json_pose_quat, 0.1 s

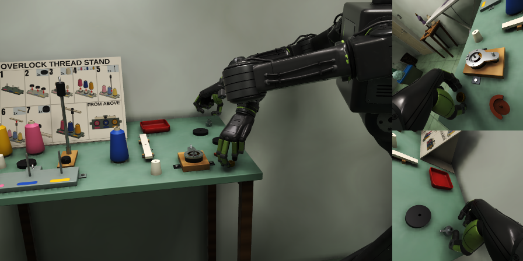R 518 -358 841, 9 -2 -100, 96 -25 9, 15, tips 17 26 106, 17 68 108, 6 43 74, -10 40 66, -21 39 60. L 397 -5 822, 0 0 -100, -44 -90 -1, 35, tips 15 -22 124, 24 -72 125, 6 -72 125, -10 -40 66, -22 -39 60. Base. Camera 285 1137 1332, 17 -92 -34, -98 -18 -1
{"right": {"position": [0.518, -0.358, 0.841], "rotation": [0.034, 0.789, 0.613, 0.029], "gripper": 0.015, "thumb": [0.017, 0.026, 0.106], "index": [0.017, 0.068, 0.108], "middle": [0.006, 0.043, 0.074], "ring": [-0.010, 0.040, 0.066], "little": [-0.021, 0.039, 0.060]}, "left": {"position": [0.397, -0.005, 0.822], "rotation": [0.002, -0.975, 0.223, -0.002], "gripper": 0.035, "thumb": [0.015, -0.022, 0.124], "index": [0.024, -0.072, 0.125], "middle": [0.006, -0.072, 0.125], "ring": [-0.010, -0.040, 0.066], "little": [-0.022, -0.039, 0.060]}, "base": [0.000, 0.000, 0.000]}

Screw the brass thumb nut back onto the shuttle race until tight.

{"right": {"thumb": [0.017, 0.026, 0.107]}, "left": {"position": [0.395, -0.004, 0.818], "little": [-0.021, -0.038, 0.059]}}
